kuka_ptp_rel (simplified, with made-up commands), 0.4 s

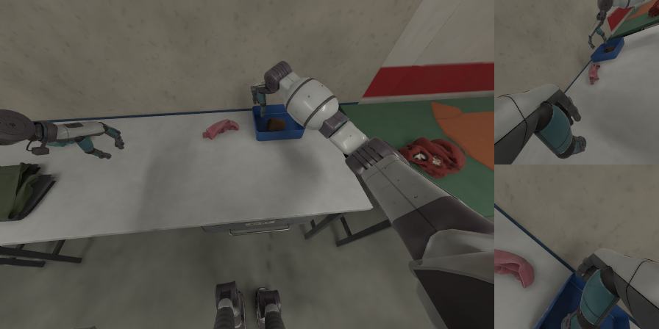R joints 70 28 -48 78 36 -67 26, 903 -147 951, 4 1 -100, 99 16 4, 90, tips 21 3 153, 30 113 154, 6 113 154. L joints 107 84 -107 102 108 -34 -31, 637 485 985, 8 -6 -100, -81 58 -10, 34, tips 22 -31 153, 30 -85 154, 6 -86 154. Torso joints 522. Base. Head -6 54. Camera 157 -6 1486, 58 -6 -81, -10 -100 0

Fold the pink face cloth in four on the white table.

R: GRIP(89.8)
L: PTP_REL {A1 0.02, A2 -0.02, A3 0.00, A4 0.03, A5 -0.10, A6 -0.01, A7 0.11}
L: GRIP(34.2)
SET_base({forward 9.3, left 59.7, turn_left 0.17})
